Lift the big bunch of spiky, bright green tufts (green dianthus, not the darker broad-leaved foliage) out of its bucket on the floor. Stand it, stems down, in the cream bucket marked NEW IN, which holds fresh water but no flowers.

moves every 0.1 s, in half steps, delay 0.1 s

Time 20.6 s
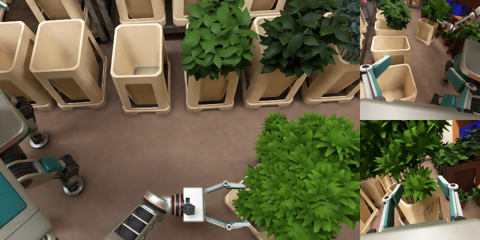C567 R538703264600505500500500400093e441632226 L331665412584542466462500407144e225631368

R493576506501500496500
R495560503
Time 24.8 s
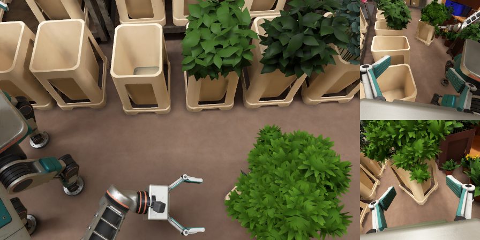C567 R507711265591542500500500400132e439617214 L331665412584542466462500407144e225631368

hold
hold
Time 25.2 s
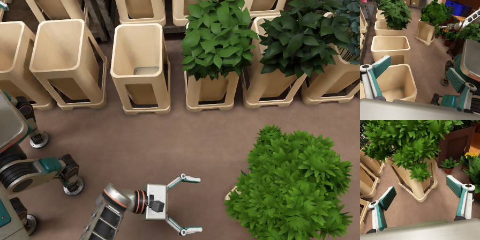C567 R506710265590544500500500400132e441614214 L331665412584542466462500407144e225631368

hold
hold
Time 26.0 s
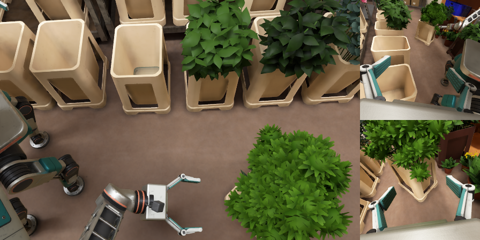C567 R506710265590544500500500400132e441614214 L331665412584542466462500407144e225631368

hold
hold
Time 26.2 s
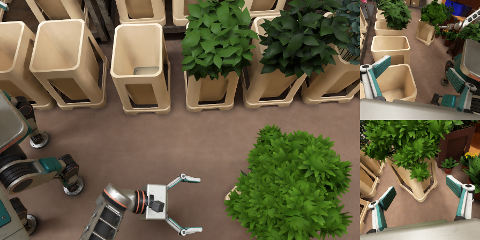C567 R506710265590544500500500400132e441614214 L331665412584542466462500407144e225631368

hold
hold
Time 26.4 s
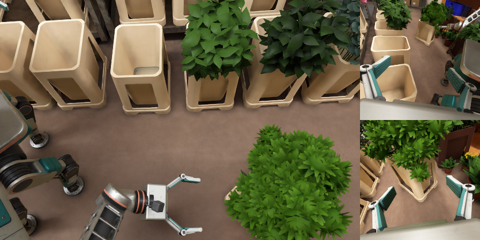C567 R506710265590544500500500400132e441614214 L331665412584542466462500407144e225631368

hold
hold
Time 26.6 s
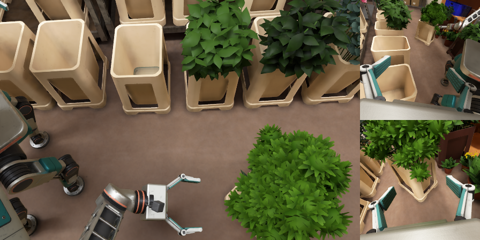C567 R506710265590544500500500400132e441614214 L331665412584542466462500407144e225631368

done
